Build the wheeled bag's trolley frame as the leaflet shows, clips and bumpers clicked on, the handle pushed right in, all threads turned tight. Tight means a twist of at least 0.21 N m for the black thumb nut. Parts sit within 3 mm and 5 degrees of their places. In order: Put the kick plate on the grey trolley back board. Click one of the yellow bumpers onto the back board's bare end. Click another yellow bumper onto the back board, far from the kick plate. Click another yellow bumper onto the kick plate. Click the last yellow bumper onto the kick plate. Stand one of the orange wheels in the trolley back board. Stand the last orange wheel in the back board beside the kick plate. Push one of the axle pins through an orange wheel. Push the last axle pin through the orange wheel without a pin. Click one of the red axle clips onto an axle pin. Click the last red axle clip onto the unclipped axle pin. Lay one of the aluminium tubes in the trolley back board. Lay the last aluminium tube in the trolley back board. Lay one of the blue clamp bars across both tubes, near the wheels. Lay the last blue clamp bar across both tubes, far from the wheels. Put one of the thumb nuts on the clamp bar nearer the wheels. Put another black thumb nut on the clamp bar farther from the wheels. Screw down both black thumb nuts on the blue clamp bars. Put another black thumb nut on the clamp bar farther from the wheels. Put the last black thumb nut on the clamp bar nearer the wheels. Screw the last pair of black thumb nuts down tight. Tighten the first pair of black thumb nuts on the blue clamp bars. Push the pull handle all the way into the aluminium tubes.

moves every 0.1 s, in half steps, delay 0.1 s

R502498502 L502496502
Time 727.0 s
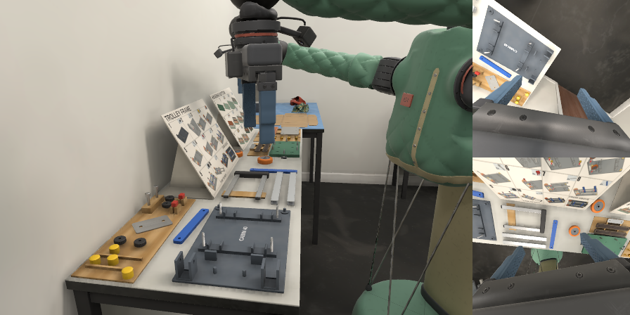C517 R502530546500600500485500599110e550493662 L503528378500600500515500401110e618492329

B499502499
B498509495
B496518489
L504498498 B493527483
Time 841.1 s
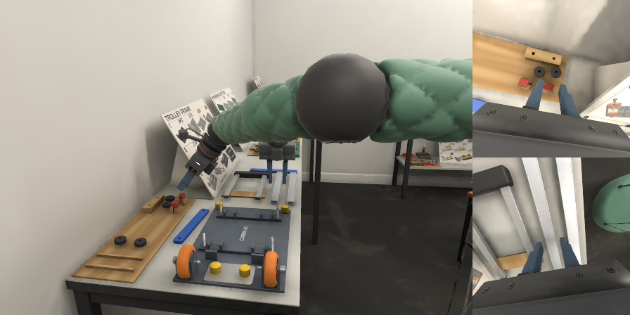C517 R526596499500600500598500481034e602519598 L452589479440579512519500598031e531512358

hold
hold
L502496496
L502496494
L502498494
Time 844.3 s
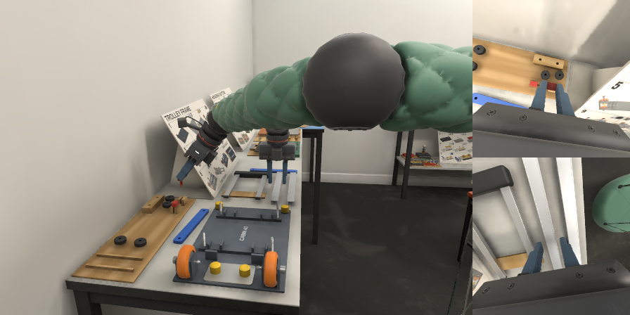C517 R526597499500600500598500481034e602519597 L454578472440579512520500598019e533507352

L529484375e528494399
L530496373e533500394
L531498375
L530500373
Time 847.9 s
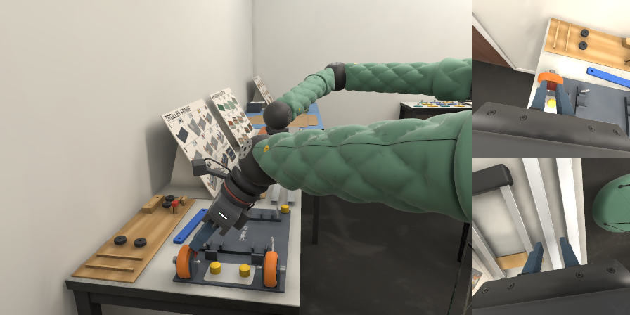C517 R526596498500600500598500481034e602519597 L473585391440579512520500598019e570510280

L502512502
L504514502
L502512502
L502506502500500502500
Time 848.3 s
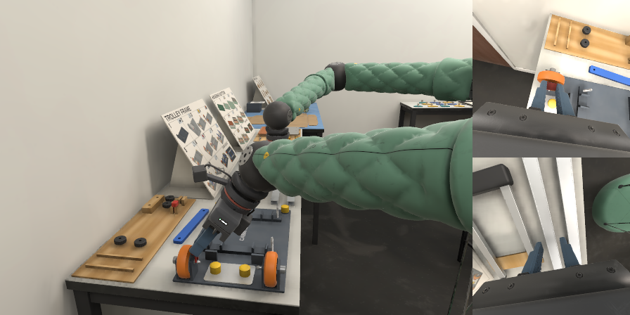C517 R526597498500600500598500481034e602519597 L473587391440579512520500598019e570511280

hold
hold
hold
hold
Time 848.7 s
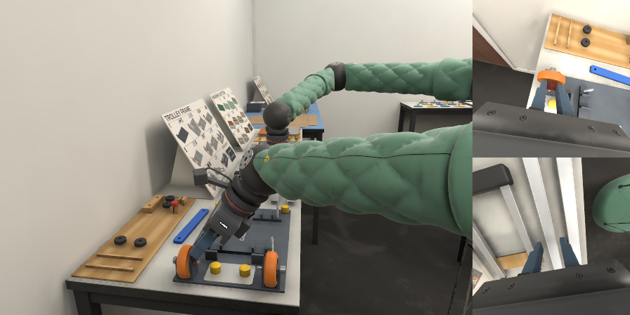C517 R526597498500600500598500481034e602519597 L473589391439579513520500598019e570512280

hold
hold
L502496500
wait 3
L504500502
L504506502
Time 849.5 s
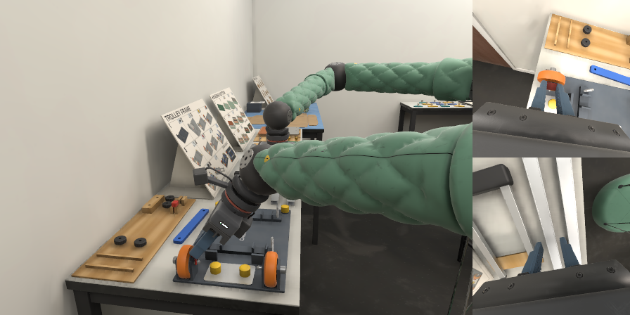C517 R526597498500600500598500481034e602519597 L473588391439579513520500598019e570512280

L502510502
L502512500
L502514500
L502516500
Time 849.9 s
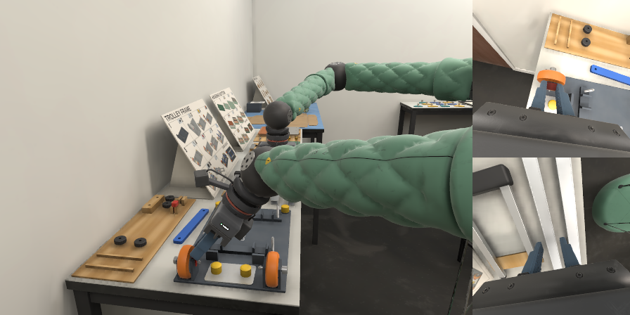C517 R526596498500600500598500481034e602519597 L473589391439578513520500598019e570512280

hold
hold
L502504502
L502496502
L502492502
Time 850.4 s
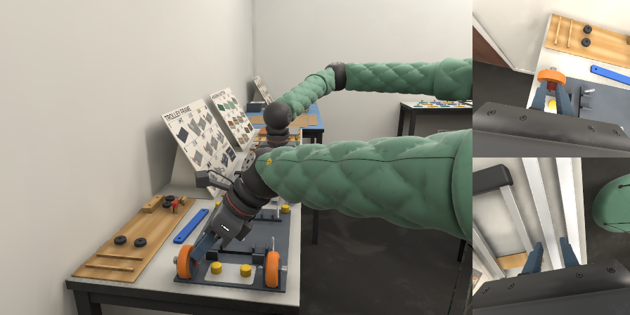C517 R526597498500600500598500481034e601519597 L473589391439578513520500598019e570513280

L502490502
hold
hold
hold
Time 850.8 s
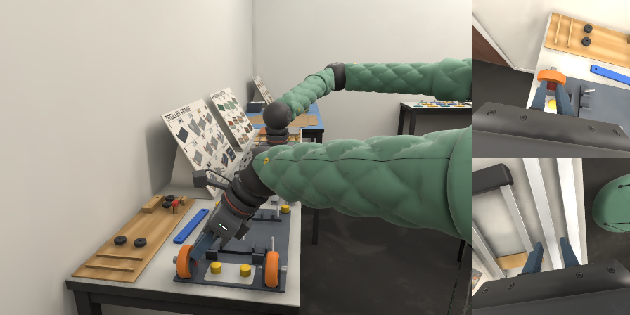C517 R526597498500600500598500481034e602519597 L473589391440579513520500598019e570512280

hold
hold
L502496500
L504498500498500500510
hold
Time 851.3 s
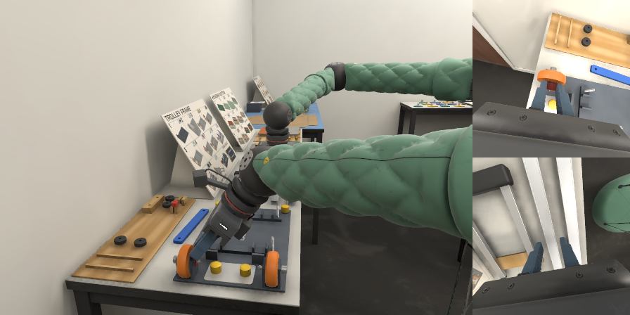C517 R526596498500600500598500481034e602519597 L473589391440579513520500598019e570512280

hold
L502498502
L502496502
L508476504
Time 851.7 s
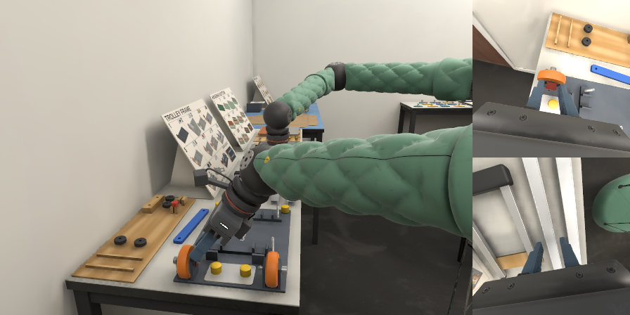C517 R526596498500600500598500481034e602519597 L473589391440579512520500598029e570512280

L511454512
L496456550e464482540
L474478591e429484579
L457496620500500500500e409490610
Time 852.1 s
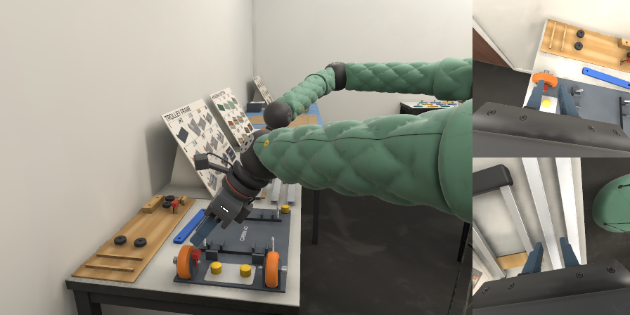C517 R526596498500600500598500481034e602519598 L472583398440579512520500598029e569510281

L453504618500500498500e415496614
L457504618497500488500
L459502618495500474500
L463502620492500462500
